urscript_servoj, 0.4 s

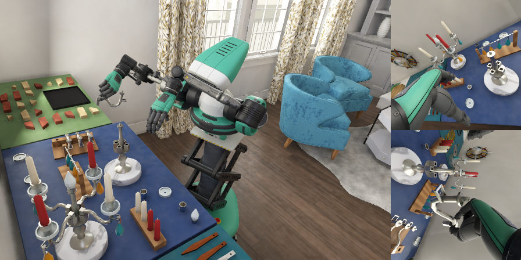R joints 98 97 -50 126 83 -64 -34, 495 -383 319, 60 -50 -62, 64 77 1, 3, tips 15 34 124, 16 58 125, 7 45 63, -10 43 55, -22 42 50. L joints 132 17 -81 97 83 -97 79, 481 -48 307, 0 0 -100, -100 0 0, 96, tips 15 12 123, 21 -106 124, 4 -106 125, -13 -107 122, -28 -104 102. Torso joints 164. Base. Camera 1237 569 891, -74 -43 -52, -55 83 9
servoj([1.7124, 1.6861, -0.8788, 2.1971, 1.4399, -1.1107, -0.5868]) # right
rq_move(247) # right
set_thumb([0.015, 0.034, 0.124]) # right
set_index([0.016, 0.058, 0.125]) # right
set_middle([0.007, 0.045, 0.063]) # right
set_ring([-0.010, 0.043, 0.055]) # right
set_little([-0.022, 0.042, 0.050]) # right
servoj([2.3076, 0.3028, -1.4171, 1.6938, 1.4514, -1.6974, 1.3731]) # left
rq_move(0) # left
set_thumb([0.015, 0.012, 0.123]) # left
set_index([0.021, -0.106, 0.124]) # left
set_middle([0.004, -0.106, 0.125]) # left
set_ring([-0.013, -0.107, 0.122]) # left
set_little([-0.028, -0.104, 0.102]) # left
set_torso([0.164])
set_base([0.000, 0.000, 0.0000])

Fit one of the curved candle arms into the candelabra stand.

servoj([1.6977, 1.5916, -0.8796, 2.1192, 1.8331, -1.0954, -1.0080]) # right
rq_move(255) # right
set_thumb([0.019, 0.062, 0.112]) # right
set_index([0.021, 0.030, 0.111]) # right
set_ring([-0.010, 0.044, 0.055]) # right
